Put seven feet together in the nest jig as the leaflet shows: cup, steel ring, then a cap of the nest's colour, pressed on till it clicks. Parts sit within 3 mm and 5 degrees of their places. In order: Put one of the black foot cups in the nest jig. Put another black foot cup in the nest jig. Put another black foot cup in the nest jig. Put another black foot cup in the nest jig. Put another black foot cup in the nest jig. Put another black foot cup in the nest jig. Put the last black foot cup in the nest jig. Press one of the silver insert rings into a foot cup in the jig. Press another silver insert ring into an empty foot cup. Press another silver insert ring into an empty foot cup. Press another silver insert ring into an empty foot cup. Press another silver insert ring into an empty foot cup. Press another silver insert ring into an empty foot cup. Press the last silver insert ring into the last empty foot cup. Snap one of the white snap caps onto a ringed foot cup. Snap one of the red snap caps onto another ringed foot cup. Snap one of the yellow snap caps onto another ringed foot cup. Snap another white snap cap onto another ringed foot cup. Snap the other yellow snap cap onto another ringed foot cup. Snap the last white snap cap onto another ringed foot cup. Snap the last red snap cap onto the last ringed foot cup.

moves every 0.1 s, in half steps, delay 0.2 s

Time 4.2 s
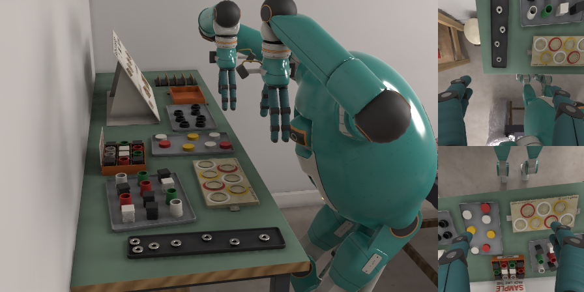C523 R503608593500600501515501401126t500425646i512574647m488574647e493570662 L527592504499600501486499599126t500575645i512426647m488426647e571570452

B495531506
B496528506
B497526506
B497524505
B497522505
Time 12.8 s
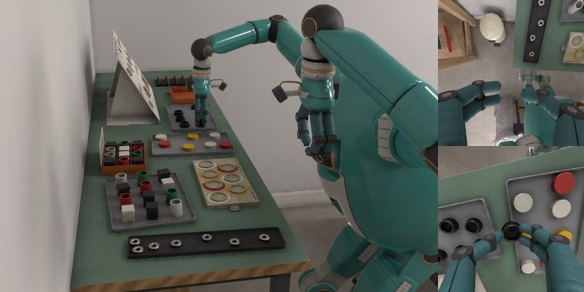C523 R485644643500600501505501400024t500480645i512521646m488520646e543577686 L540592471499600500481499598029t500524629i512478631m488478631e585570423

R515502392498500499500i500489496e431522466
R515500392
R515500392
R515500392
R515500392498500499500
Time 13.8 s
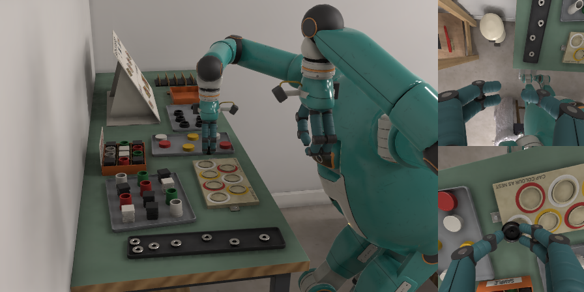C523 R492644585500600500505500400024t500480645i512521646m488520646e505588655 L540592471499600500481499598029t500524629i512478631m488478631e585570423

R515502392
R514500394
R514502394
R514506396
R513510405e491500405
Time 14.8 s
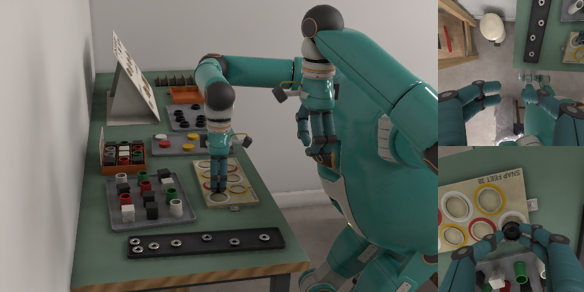C523 R498648537500600500505500400024t500480645i512521646m488520646e493592611 L540592471499600500481499598029t500523629i512478631m488478631e585570423

hold
R501504503
R501508506t500511496i500490497m500491497
R503510507i500491497m500492497
R502512504t500510497i500491498
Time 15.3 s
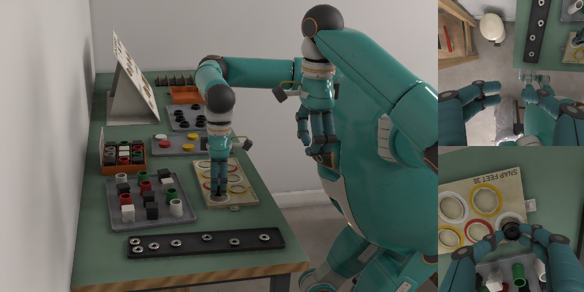C523 R498649537500600499505499400024t500480645i512521646m488520646e493593612 L540592471499600501481499598029t500523629i512478631m488478631e585570423

R501512503
R502510501i500492498m500493498
R500506500502500501500
R500504500t500510497
hold
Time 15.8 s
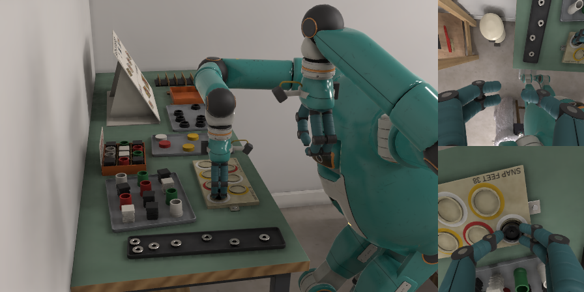C523 R499652538500600500505500400024t500479645i512521647m488520646e493594612 L540592471499600501481499598029t500523629i512478631m488478631e585570423

hold
R500502500t500505498i500496499m500497499
Rt500500499i500499500m500499500
Rt500498500i500501500m500501500
R499500502t500497500i500503500m500503500
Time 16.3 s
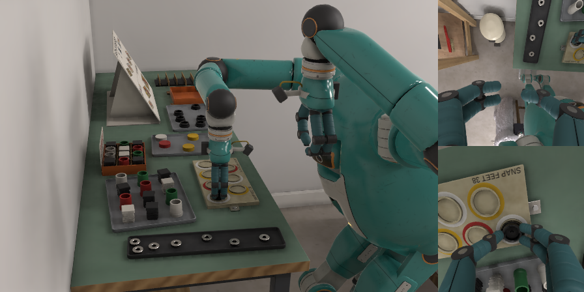C523 R499652538500600500505500400026t500479645i512522647m488521646e493594612 L540592471499600501481499598029t500524629i512478631m488478631e585570423

R499498502t500497500i500504500m500504500
R499492502t500494500i500506500m500506500
R498482506
R497474519i500502500
R490470551500502500500
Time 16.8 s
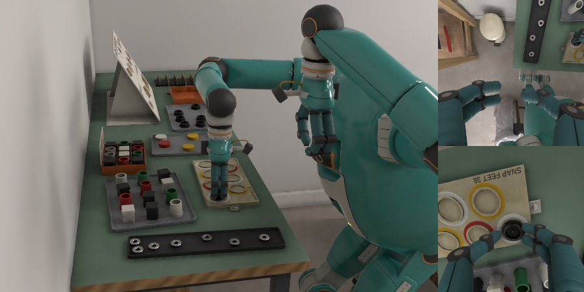C523 R498650539499600500505500400038t500472645i512528647m488527646e493593613 L540592471499600501481499598029t500523629i512478631m488478631e585570423

R482472582
R476482600499504497500
R475492606e521490605
R475498609500504500500e530490607
R475500609502504501500e536494601
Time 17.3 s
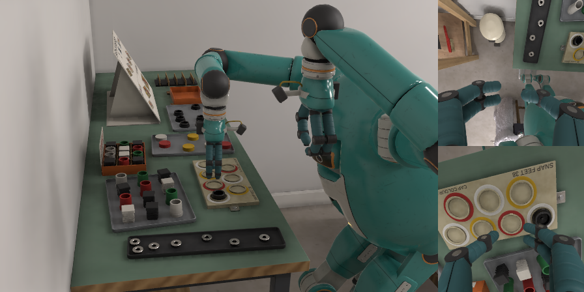C523 R494644560500600499503499400040t500471645i512528647m488528646e496590634 L540592472499600501481499598029t500523629i512478631m488478631e585570423

R474500608501504498500e542494595
R474502608501504498500e551490597
R475500609500504500500e556488588
R474500610e561486582
R475502609500504500500e564484574
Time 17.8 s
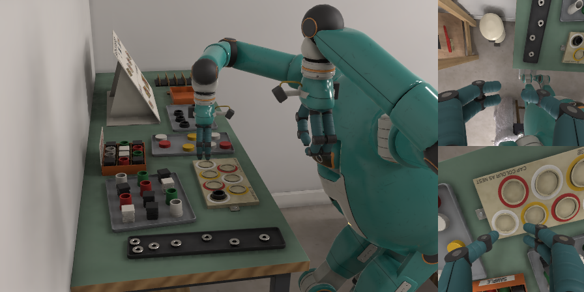C523 R488644586500600500499500400040t500471645i512528647m488528646e505589656 L540592471499600501481499598029t500524629i512478631m488478631e585570423

R474498608502504501500
R474500610503504499500
R473500609500504500500
R475500609500504500500
R475500609502504501500
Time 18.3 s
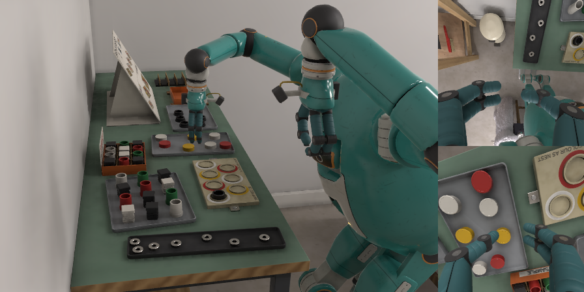C523 R480644618500600500496500400040t500471645i512528647m488528646e526583678 L540592471499600501481499598029t500523629i512478631m488478631e586570423

R475500609502504501500
R474500610500504500500
R474502610500504500500
R475504609
R476510604502504501500
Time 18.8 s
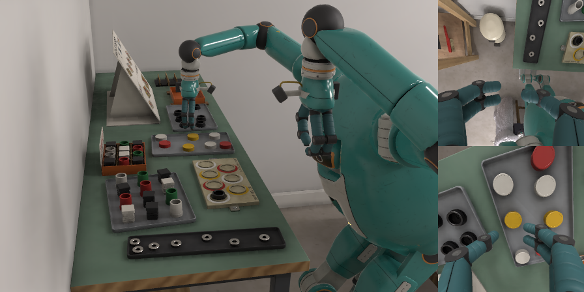C523 R474644647500600499492499400040t500471645i512528647m488528646e538579685 L540592471499600501481499598029t500524629i512478631m488478631e586570423

R478518594
R484528567
R491530535
R498520513
R499506504
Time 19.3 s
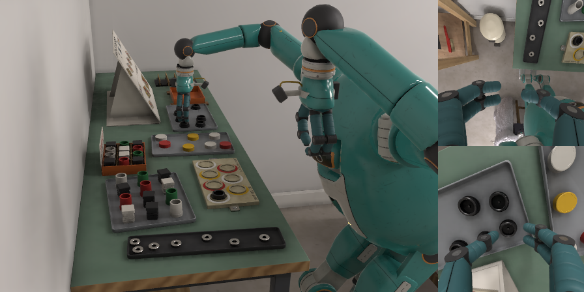C523 R469650668500600499490499400040t500471645i512528647m488528646e541580686 L540592472499600501481499598029t500523629i512478631m488478631e586570423

hold
hold
R499516497t500503501i500495500m500496501
R499530497t500511501i500488500m500488501
Rt500511500m500489500
R500502500t500505499i500496499m500496499
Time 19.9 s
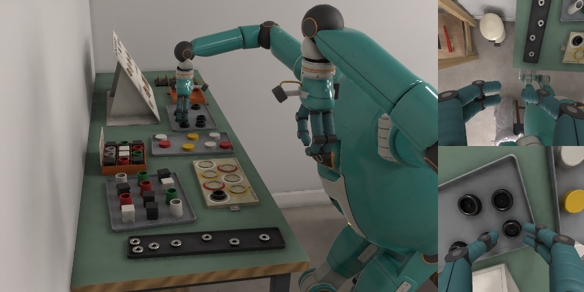C523 R469653668500600500490500400036t500473646i512526647m488526647e540581686 L540592471499600501481499598029t500523629i512478631m488478631e585570423

Rt500505498i500496498m500496498
R500498500t500508497i500493498m500493498
Rt500509497
Rt500510497i500492498m500492498
hold
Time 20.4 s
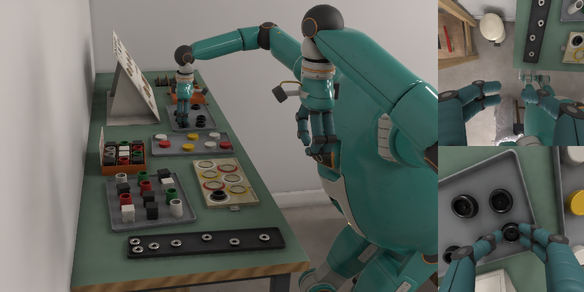C523 R469654668500600500490500400025t500478646i512520647m488520647e540581686 L540592471499600501481499598029t500523629i512478631m488478631e585570423

R500496500t500511496i500491497m500491497
R501480496
R503466485t500513496i500490497m500490497
R510460456
R517462427t500514495i500489496m500489496
